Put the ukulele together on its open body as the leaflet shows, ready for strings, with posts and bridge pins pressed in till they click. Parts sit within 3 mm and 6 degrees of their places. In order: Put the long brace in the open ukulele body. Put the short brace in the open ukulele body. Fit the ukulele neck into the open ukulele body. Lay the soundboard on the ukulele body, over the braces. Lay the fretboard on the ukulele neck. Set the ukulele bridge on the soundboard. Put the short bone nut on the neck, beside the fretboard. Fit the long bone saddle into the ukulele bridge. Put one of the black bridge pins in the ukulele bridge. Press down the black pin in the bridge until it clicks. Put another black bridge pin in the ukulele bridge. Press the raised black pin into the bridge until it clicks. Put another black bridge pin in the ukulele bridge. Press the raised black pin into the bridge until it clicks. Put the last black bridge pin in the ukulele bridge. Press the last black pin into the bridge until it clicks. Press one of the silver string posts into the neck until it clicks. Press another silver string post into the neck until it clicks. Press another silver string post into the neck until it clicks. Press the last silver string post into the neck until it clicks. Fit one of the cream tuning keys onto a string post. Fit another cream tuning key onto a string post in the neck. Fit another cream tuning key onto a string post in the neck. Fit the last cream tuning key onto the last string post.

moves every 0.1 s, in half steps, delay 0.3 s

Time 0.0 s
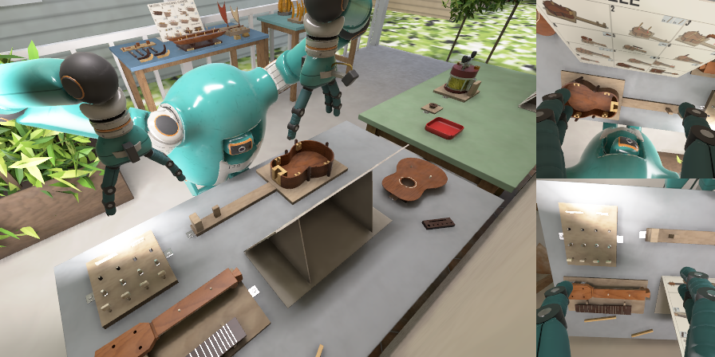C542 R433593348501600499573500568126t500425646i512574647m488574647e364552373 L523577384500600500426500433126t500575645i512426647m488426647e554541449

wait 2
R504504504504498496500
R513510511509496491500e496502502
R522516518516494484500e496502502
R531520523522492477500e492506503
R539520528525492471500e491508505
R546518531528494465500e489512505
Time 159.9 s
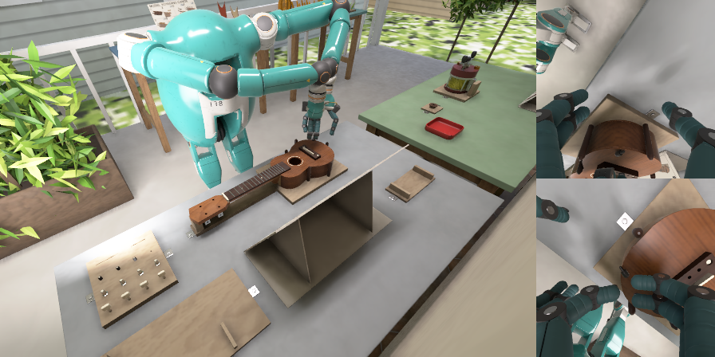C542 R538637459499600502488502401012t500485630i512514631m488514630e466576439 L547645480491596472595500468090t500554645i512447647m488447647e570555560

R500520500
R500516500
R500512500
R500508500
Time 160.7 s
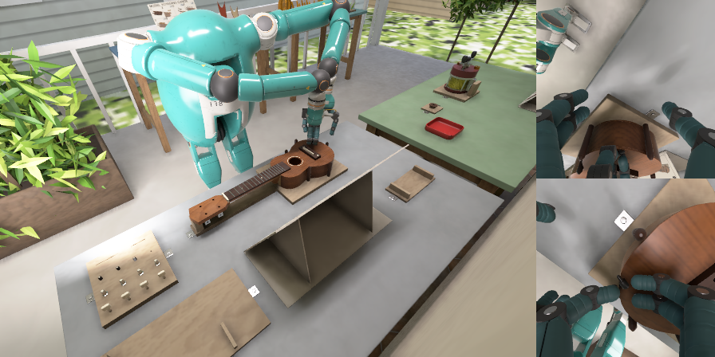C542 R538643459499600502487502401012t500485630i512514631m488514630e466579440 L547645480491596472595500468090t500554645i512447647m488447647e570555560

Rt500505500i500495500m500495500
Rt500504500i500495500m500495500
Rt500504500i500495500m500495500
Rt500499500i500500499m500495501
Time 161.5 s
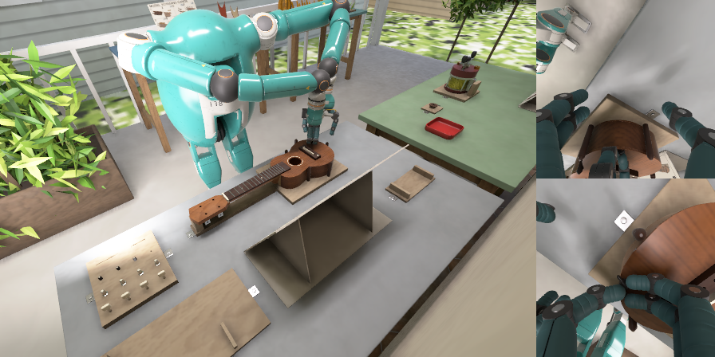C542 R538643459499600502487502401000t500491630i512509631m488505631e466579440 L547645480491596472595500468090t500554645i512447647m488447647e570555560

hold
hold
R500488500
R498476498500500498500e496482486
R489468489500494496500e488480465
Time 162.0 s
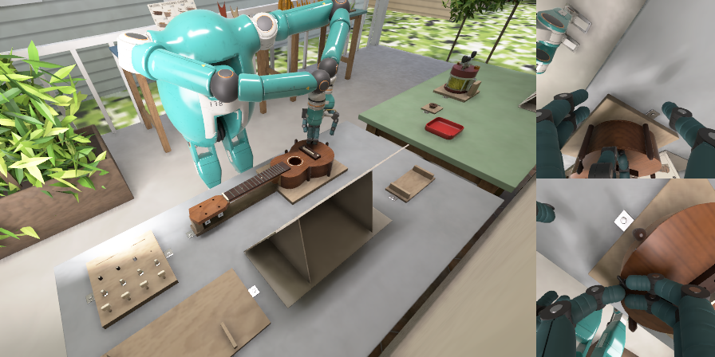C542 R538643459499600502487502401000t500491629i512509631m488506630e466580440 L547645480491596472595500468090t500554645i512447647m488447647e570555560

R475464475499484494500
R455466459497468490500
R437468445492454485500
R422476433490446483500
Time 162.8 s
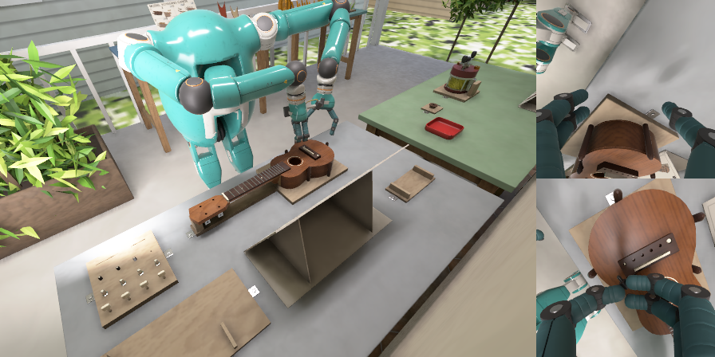C542 R522632444513599497526494404000t500491629i512509631m488506630e451575415 L547645480491596472595500468090t500554645i512447647m488447647e570555560

R408498422483448488500
R408498420481450488500
R408502420479450488500
R410504420479452488500
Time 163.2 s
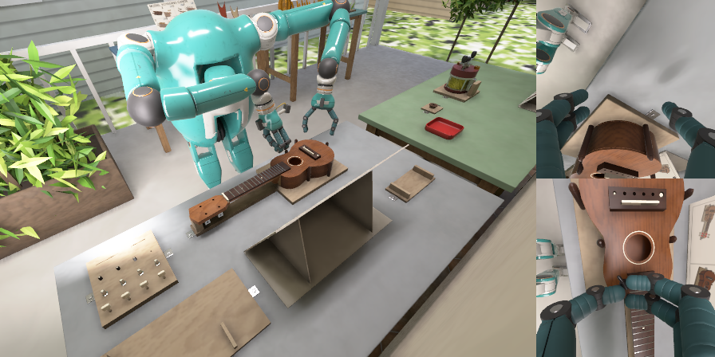C542 R503630427527596493561477424000t500491629i512509631m488506630e424573398 L547646480491596472595500468090t500554645i512447647m488447647e570555560

R410506420477454489500e359480500
R408508420475456489500e361474514
R408510422475456489500e368472527
R410510420473456491500
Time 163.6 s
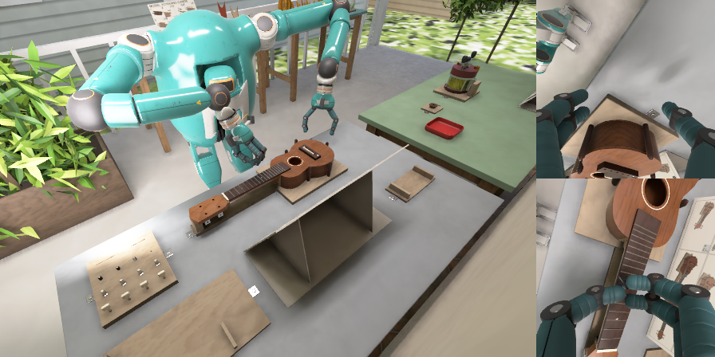C542 R483630409539591490581460456000t500491629i512509631m488506630e394571391 L547645480491596472595500468090t500554645i512447647m488447647e570555560

R410512420469456492500t500502499i500496498
R410514420467456490500
R410516422467458490500
R424514432469464492500
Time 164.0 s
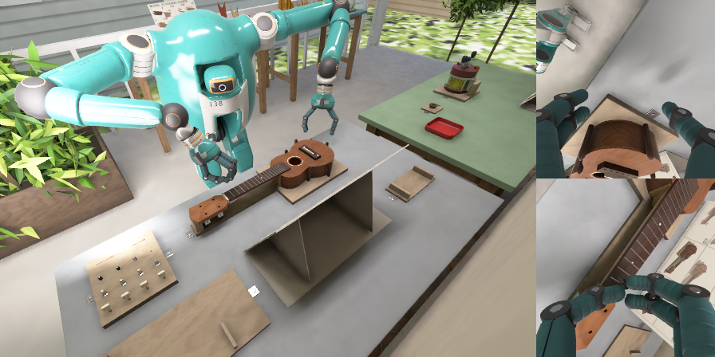C542 R463632391550585486586449494000t500491629i512509631m488506630e364565396 L547645480491596472595500468090t500554645i512447647m488447647e570555560

R437514445473470493500
R444514450475472495500
R446514452473472495500
R449516456471474495500
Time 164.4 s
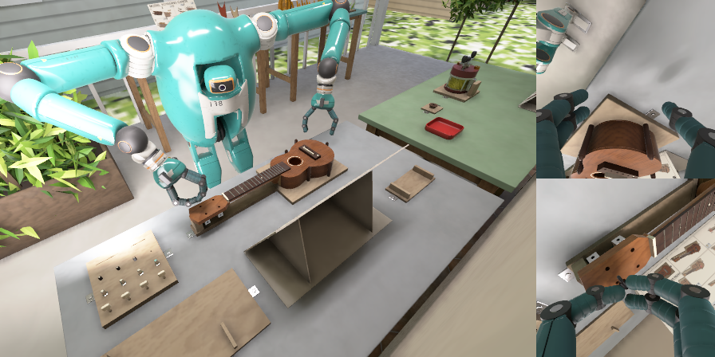C542 R445635376560578483578446531000t500491629i512508631m488506630e347559406 L547645480491596472595500468090t500554645i512447647m488447647e570555560

R451516455473474495500e474526519
R451518455473474495500e469544524
R449524456469474495500e469558526
R446528454467474496500e476562523
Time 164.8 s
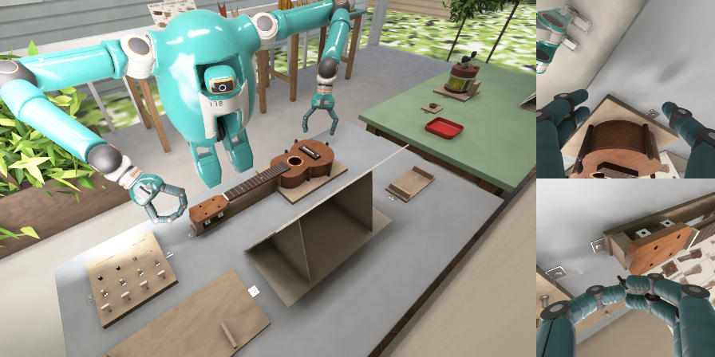C542 R434638365567572481568452556000t500491629i512508631m488506630e341559411 L547645480491596472595500468090t500554645i512447647m488447647e570555560

R449532456467476496500e482564520
R457534463469478495500
R469538475479484496500
R482526484488492497500e500554514
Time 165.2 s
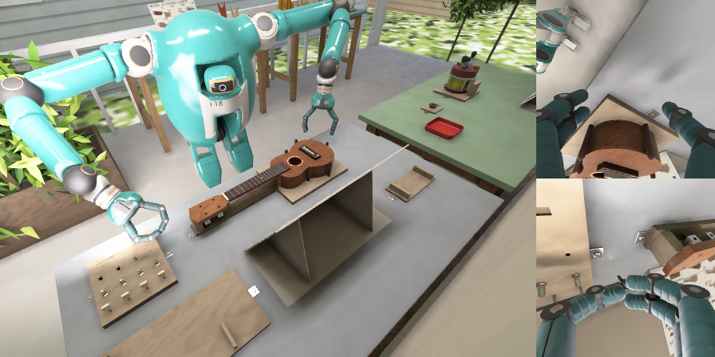C542 R423643355573565479553465577000t500491629i512508631m488506630e335570416 L547645480491596472595500468090t500554645i512447647m488447647e570555560

R491520495e501536510
R498508498e500514504
hold
hold
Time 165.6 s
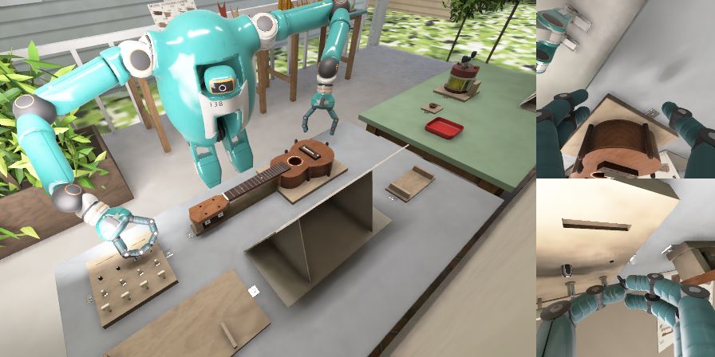C542 R417650350577560478544475586000t500491629i512508631m488506630e333584419 L547645480491596472595500468090t500554645i512447647m488447647e570555560

hold
hold
R500508500
R500516500498500500500
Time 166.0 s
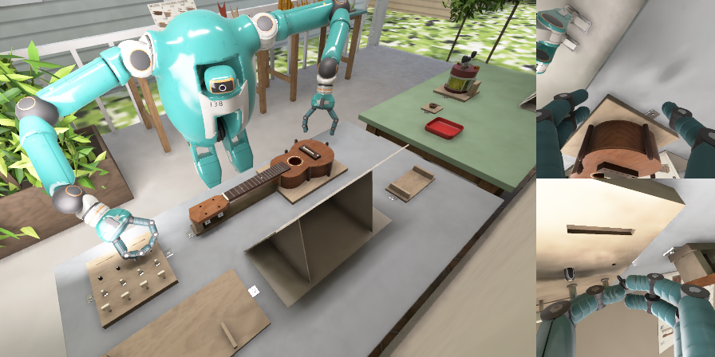C542 R417650350577560478545475586000t500491629i512508631m488506630e333586420 L547645480491596472595500468090t500554645i512447647m488447647e570555560

R502516502
R500512500
R498510500
R498506500
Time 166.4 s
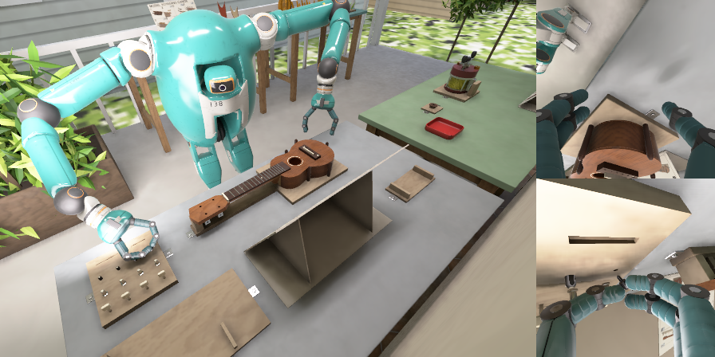C542 R417652350577560478545476586000t500491629i512508631m488506630e334587420 L547645480491596472595500468090t500554645i512447647m488447647e570555560

R496502498
R494500499
R494500499e499510506
R492500499e497512508
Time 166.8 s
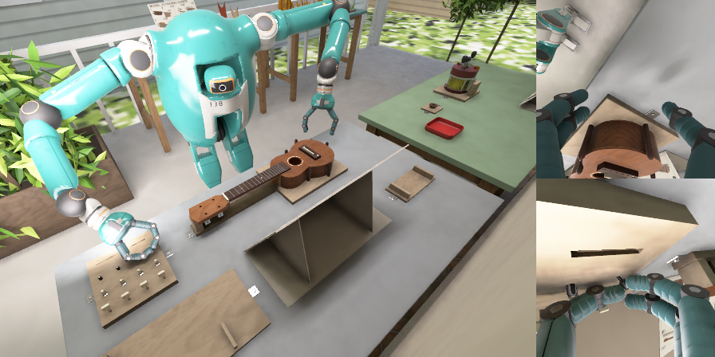C542 R417654350577560477545476586000t500491629i512508631m488506630e334589420 L547645480491596472595500468090t500554645i512447647m488447647e570555560

R492502501500498500500
R494504501
R496504498
Rt500502500
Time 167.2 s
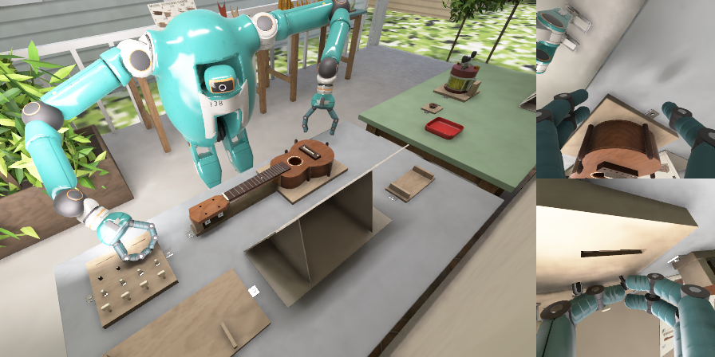C542 R415654349577560478544476586000t500491629i512508631m488506630e333590421 L547645480491596472595500468090t500554645i512447647m488447647e570555560

Rt500501500i500499499
Rt500499500i500501500m500501500
Rt500497500i500502500m500503500
Rt500496500i500503500m500504500
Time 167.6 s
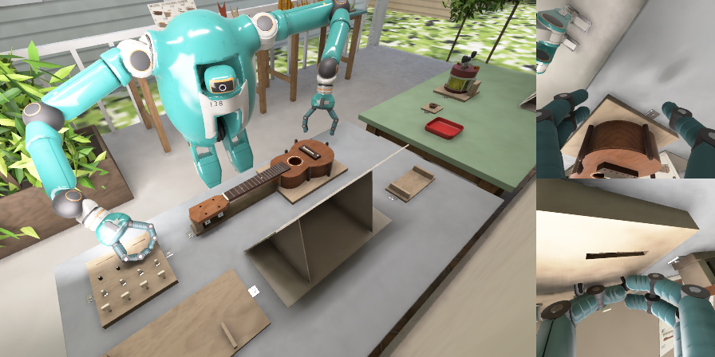C542 R415654349577560478544476587000t500491630i512509631m488506630e334591421 L547646480491596472595500468090t500554645i512447647m488447647e570555560

Rt500494500i500504500m500505500
Rt500494500m500505500
Rt500495500m500504501
Rt500496500m500503501
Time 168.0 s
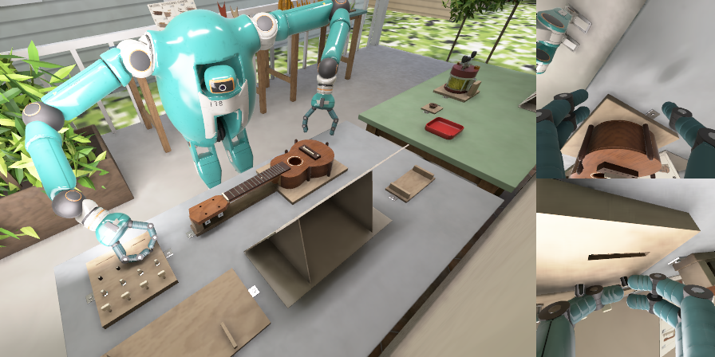C542 R415654349577560478544476587005t500489629i512511631m488509630e333591421 L547645480491596472595500468090t500554645i512447647m488447647e570555560

hold
hold
hold
Rt500501500
hold
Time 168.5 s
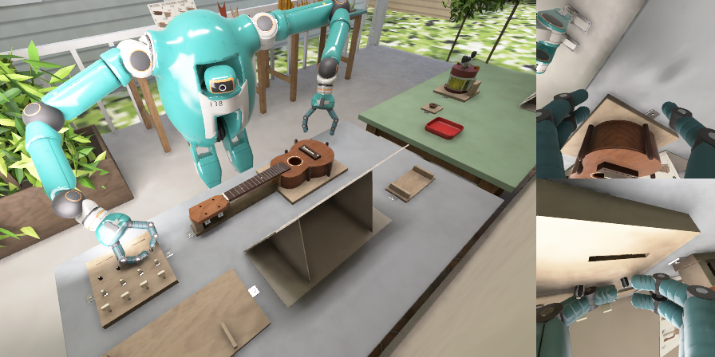C542 R415654349577560478544476587015t500482629i512514631m488514631e333591421 L547645480491596472595500468090t500554645i512447647m488447647e570555560

hold
Rt500501500
R500498500t500502500
R500488502
R500476502502502502500
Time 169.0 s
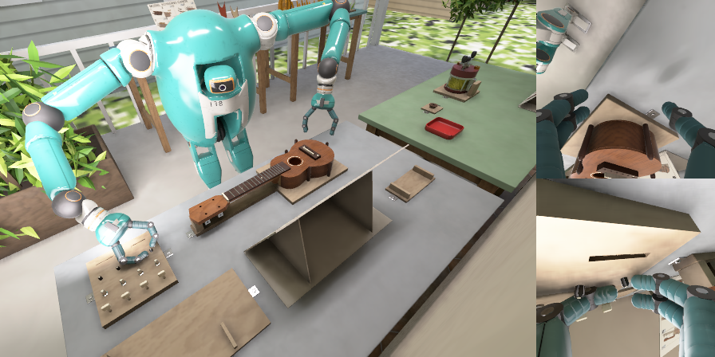C542 R415654349577560478544476587014t500483629i512514631m488514631e333591421 L547645480491596472595500468090t500554645i512447647m488447647e570555560

R500478500511508509500
R502488498522514516500
R502494498531522523500
R502498498538530530500
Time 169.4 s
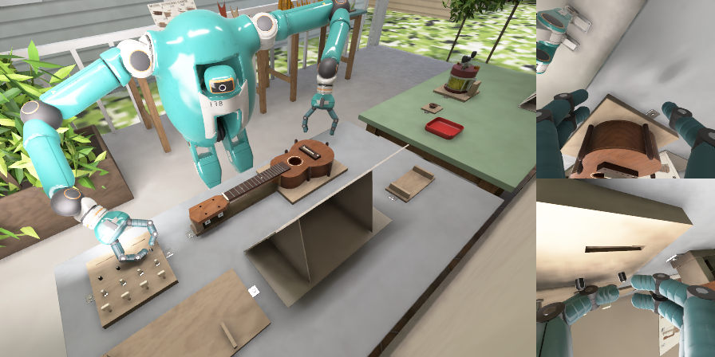C542 R414652350576561478545475586012t500484629i512514631m488514631e333589421 L547645480491596472595500468090t500554645i512447647m488447647e570555560

R500498498538536534500
R498498498539538538500
R498498498535542538500
R500500498531544539500
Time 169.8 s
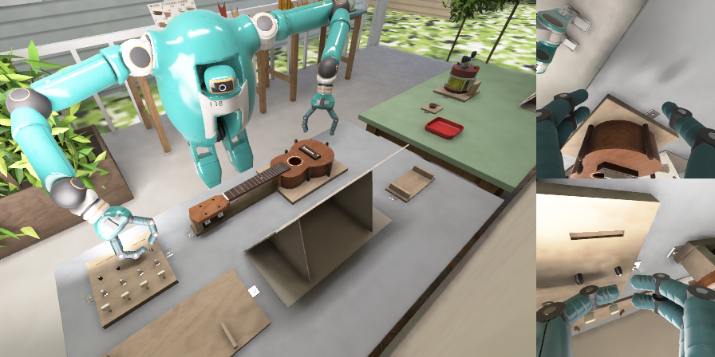C542 R415650349562577482562467571012t500485629i512514631m488514631e336577415 L547645480491596472595500468090t500554645i512447647m488447647e570555560

R500500498527544539500
R502500498522542538500
R502502500516538534500
R502504500511530529500
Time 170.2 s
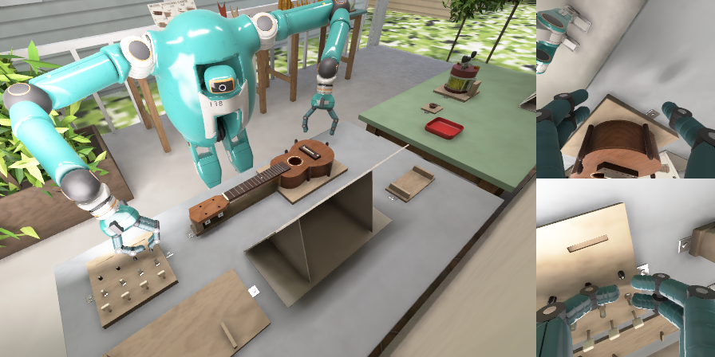C542 R413651349533594490588474539012t500485629i512514631m488514631e345572407 L547645480491596472595500468090t500554645i512447647m488447647e570555560

R502502500508522519500
R500502500505514511500
R500502500503506506500
R500502500500502502500
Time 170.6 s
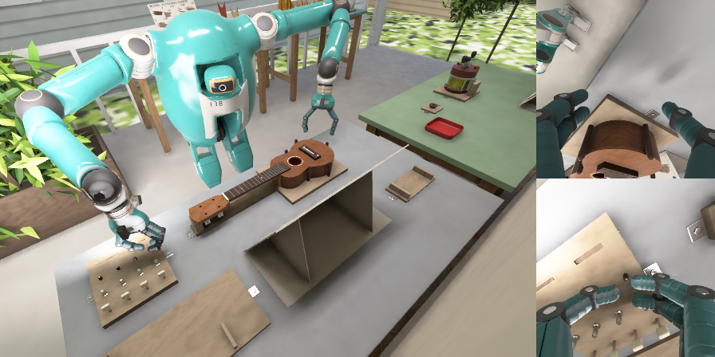C542 R413651349506600497599494510012t500485629i512514631m488514631e356574400 L547645480491596472595500468090t500554645i512447647m488447647e570555560

hold
hold
R502510500
R504520500
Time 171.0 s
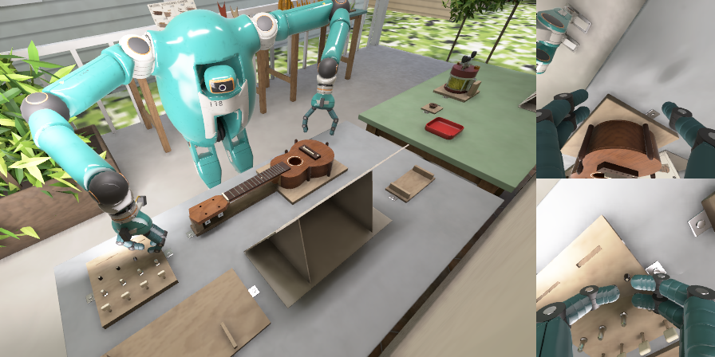C542 R413652349500600499600500503012t500485629i512514631m488514631e359575399 L547645480491596472595500468090t500554645i512447647m488447647e570555560

R502522500
R500516498
R500510500
hold
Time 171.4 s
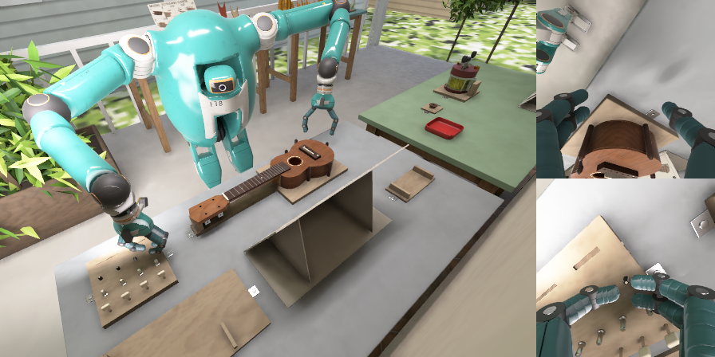C542 R413654349500600499600500503012t500485629i512514631m488514631e360576399 L547645480491596472595500468090t500554645i512447647m488447647e570555560

hold
hold
Rt500505500i500494499m500495500
hold
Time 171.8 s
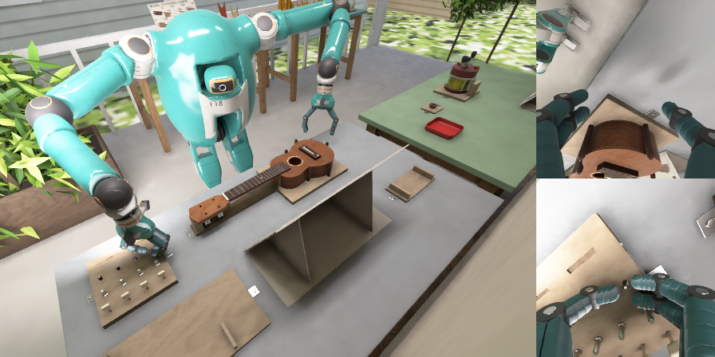C542 R413656349500600499600500503012t500485629i512514631m488514631e361577399 L547645480491596472595500468090t500554645i512447647m488447647e570555560

Ri500495500m500495500
Rt500504500i500495500m500495500
Ri500495500m500495500
Rt500499499i500499499m500500499
Rt500501498i500498498m500500499
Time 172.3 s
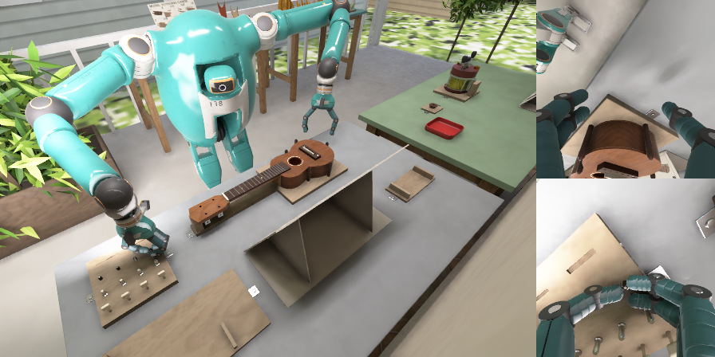C542 R413656349500600499600500503003t500489629i512509630m488510631e361577399 L547645480491596472595500468090t500554645i512447647m488447647e570555560

Rm500500499
R500496498t500503498i500497498m500498499
R500490500t500503499e500486498
R500484500e498484498
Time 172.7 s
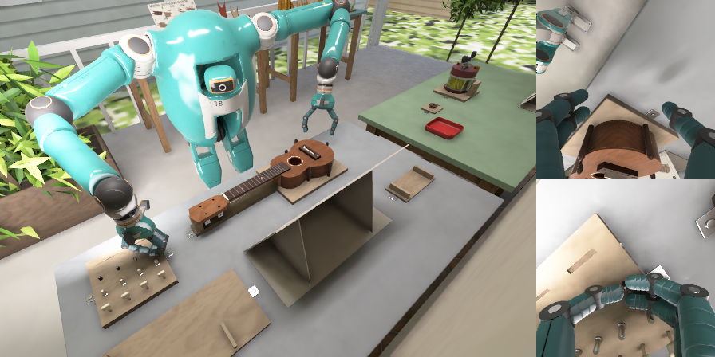C542 R413656349500600499600500503001t500489629i512508631m488507630e361577399 L547645480491596472595500468090t500554645i512447647m488447647e570555560

R500484500
R500490500t500501500i500499500
Ri500499500m500499500
hold
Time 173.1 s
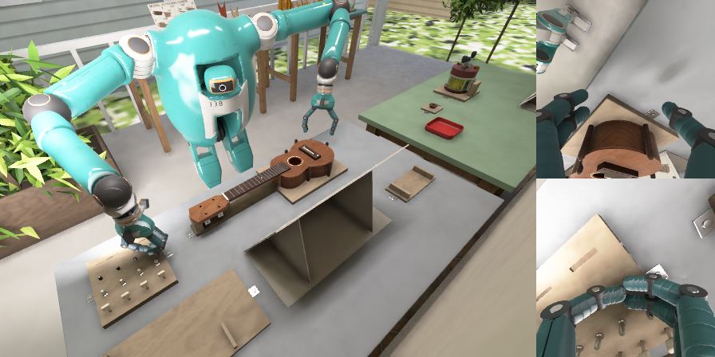C542 R413654349500600499600500503000t500492628i512505629m488505629e360575399 L547645480491596472595500468090t500554645i512447647m488447647e570555560

Rt500501500i500499500
R500500500i500499500m500499500
Rt500500501i500500501m500500501
Rt500496501i500504501m500504501
Rt500493501i500509501m500508501
Rt500492501i500509501m500509501
hold
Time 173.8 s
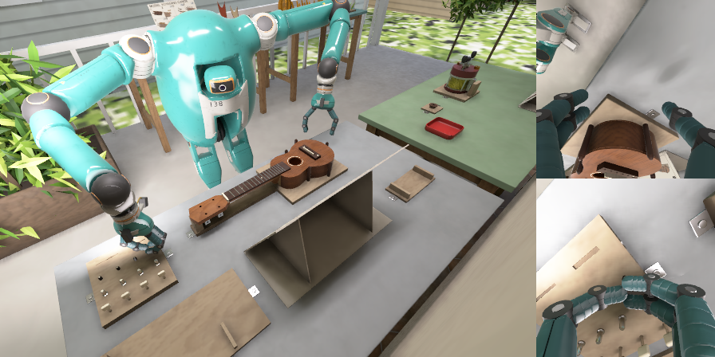C542 R413653349500600499600500503000t500493628i512504630m488505630e360574399 L547645480491596472595500468090t500554645i512447647m488447647e570555560

hold
hold
Ri500501500
hold
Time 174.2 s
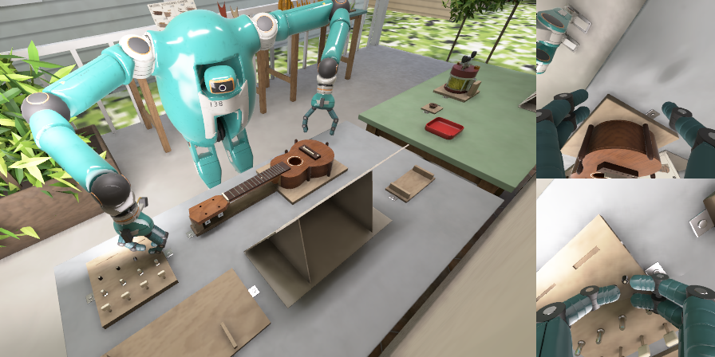C542 R413653349500600499600500503012t500485629i512514631m488514631e360574399 L547645480491596472595500468090t500554645i512447647m488447647e570555560

hold
R500508500
R500514500
R498516500
R498512498
hold
R500502500
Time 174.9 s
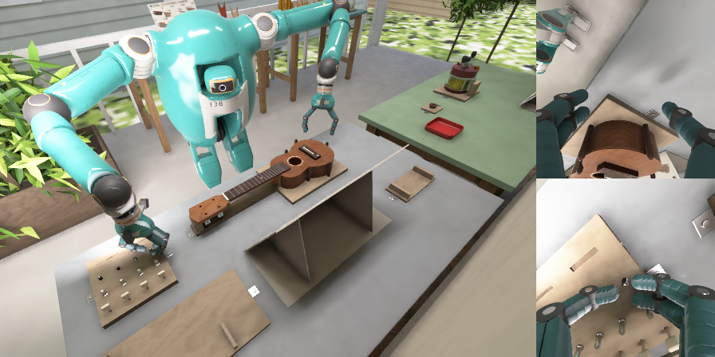C542 R413655349500600499600500503013t500484629i512514631m488514631e360575399 L547645480491596472595500468090t500554645i512447647m488447647e570555560

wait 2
Rt500505500i500495500m500495500
hold
Rt500505500i500495500m500494500
Rt500504500i500494500m500494500
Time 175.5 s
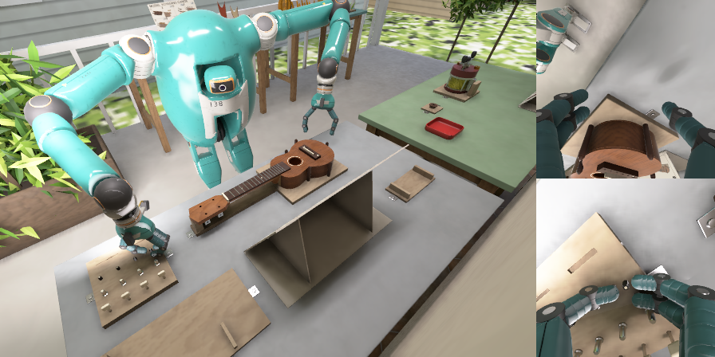C542 R413656349500600499600500503013t500484629i512514631m488514631e361576399 L547645480491596472595500468090t500554645i512447647m488447647e570555560

Rt500504500i500494500m500494500
Rt500499499i500499499m500499499
Rt500501498i500498497m500500498
Rt500502497i500497497m500500498
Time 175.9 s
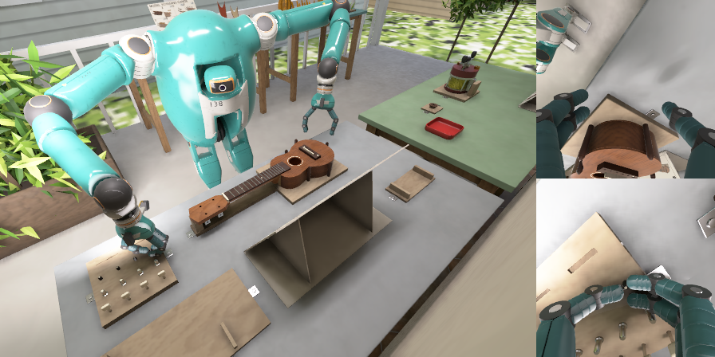C542 R413656349500600499600500503002t500490630i512509631m488508631e361576399 L547645480491596472595500468090t500554645i512447647m488447647e570555560

R500498500t500502499
R500492500t500502499m500498500
R500486500t500501500m500499501
R500484500
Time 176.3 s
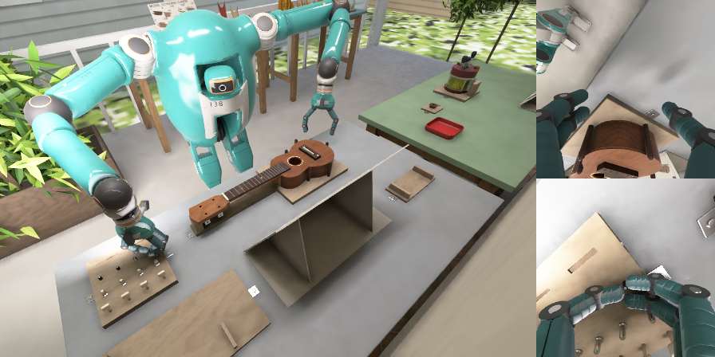C542 R413656349500600499600500503000t500490629i512509631m488506629e361576399 L547645480491596472595500468090t500554645i512447647m488447647e570555560

R500488500
R502494500t500502500
hold
hold
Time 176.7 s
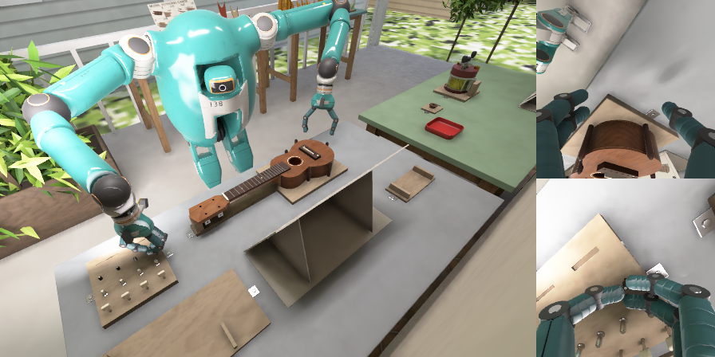C542 R413654349500600499600500503000t500490629i512508631m488505630e360575399 L547645480491596472595500468090t500554645i512447647m488447647e570555560

Rt500502499i500496498m500499499
R500498502
R509484507500498500500
R520468516500496500500
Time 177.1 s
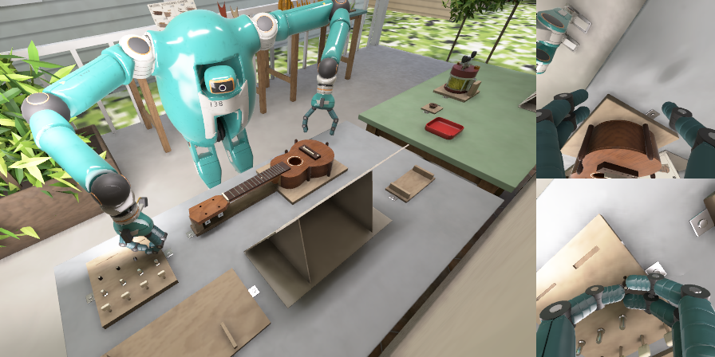C542 R413653349500600499600500503000t500490629i512509631m488505630e360575399 L547645480491596472595500468090t500554645i512447647m488447647e570555560

R540456532500490500500
R560450547500484500500
R577452560500482500500
R586460569500480500500t500503499
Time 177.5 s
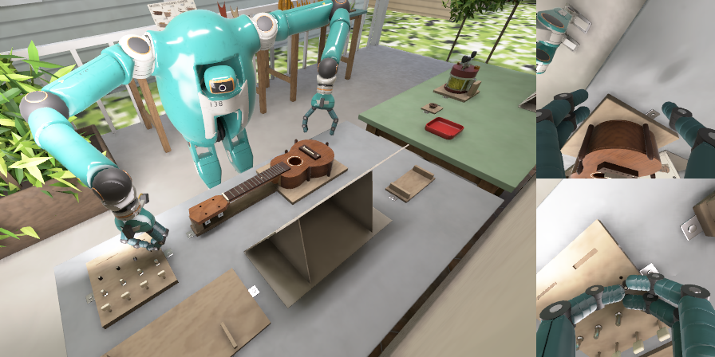C542 R415649351501600499600500505000t500490629i512509631m488504629e360573399 L547645480491596472595500468090t500554645i512447647m488447647e570555560

R591468572500480502500e546494483
R593472572502480502500i500495498e556496481
R593474574502480500500e562502483
R593478574502482500500i500495497e569506484
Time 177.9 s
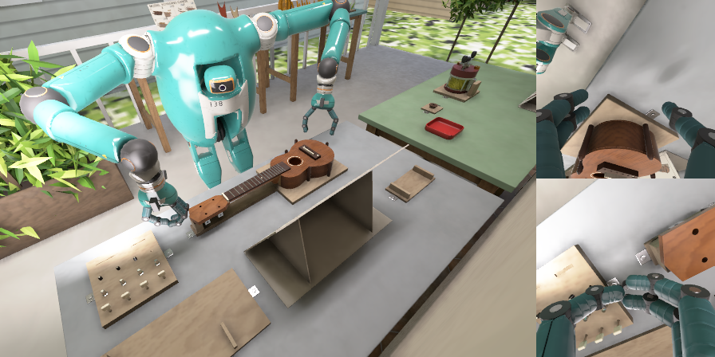C542 R431639363501600498598500518000t500490629i512509631m488504629e364571397 L547645480491596472595500468090t500554645i512447647m488447647e570555560

R593480574500482500500e577506485
R593482574500482500500e583506490
R595484574502484500500e588506494
R595484574502484498500e593504499
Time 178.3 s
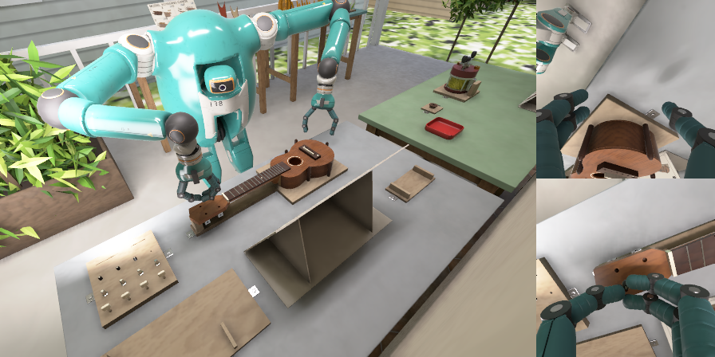C542 R451633380500600499595500532000t500490630i512509632m488504629e378570393 L547645480491596472595500468090t500554645i512447647m488447647e570555560

R593490576500482500500e597504505
R595486574500482500500
R593490574500484500500
R593492574500484498500
